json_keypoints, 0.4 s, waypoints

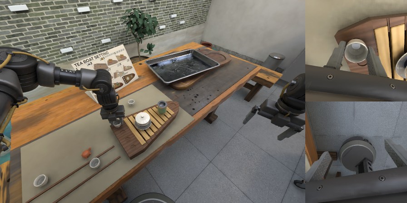R 400 -431 231, 0 0 -100, -59 -81 0, 110. L 512 212 79, 0 0 -100, 16 -99 0, 42. Base. Head 1 46. Camera 130 2 659, 69 2 -72, 3 -100 0
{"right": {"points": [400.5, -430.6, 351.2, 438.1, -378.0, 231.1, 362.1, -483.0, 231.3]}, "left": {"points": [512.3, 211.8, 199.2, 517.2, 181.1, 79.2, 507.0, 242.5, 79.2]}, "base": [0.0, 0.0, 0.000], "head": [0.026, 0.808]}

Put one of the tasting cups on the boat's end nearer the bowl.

{"right": {"points": [400.6, -430.5, 351.3, 438.1, -377.9, 231.2, 362.1, -482.8, 231.4]}, "left": {"points": [512.2, 212.0, 192.6, 518.3, 174.6, 72.7, 506.6, 248.9, 72.5]}, "head": [0.025, 0.808]}
